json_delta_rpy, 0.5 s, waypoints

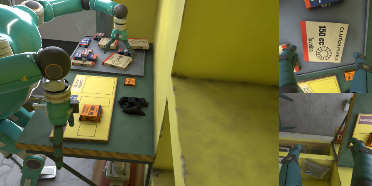R 340 -522 164, 0 0 -100, 0 100 0, 126, tips 0 -75 146, 12 74 147, -12 74 147. L 520 211 68, 1 0 -100, 90 -43 1, 126, tips 0 82 141, 12 -81 142, -12 -82 142. Base. Camera 452 -988 654, 14 81 -57, 99 -11 9

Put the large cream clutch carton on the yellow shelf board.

{"right": {"position": {"x": 0.2, "y": -0.1, "z": -0.7}, "rotation": {"roll": 0.3, "pitch": -0.1, "yaw": -0.1}, "index": {"index_x": 0.0, "index_y": -0.1, "index_z": 0.0}, "middle": {"middle_x": 0.0, "middle_y": -0.1, "middle_z": 0.0}}, "left": {"position": {"x": -2.6, "y": 9.9, "z": -1.2}, "rotation": {"roll": 0.0, "pitch": 0.1, "yaw": -0.2}, "thumb": {"thumb_x": 0.0, "thumb_y": 1.6, "thumb_z": -0.8}, "index": {"index_x": 0.0, "index_y": -1.3, "index_z": -0.5}, "middle": {"middle_x": 0.0, "middle_y": -1.4, "middle_z": -0.4}}, "base": {"forward": 0.1, "left": 0.3, "turn_left": 0.0}}
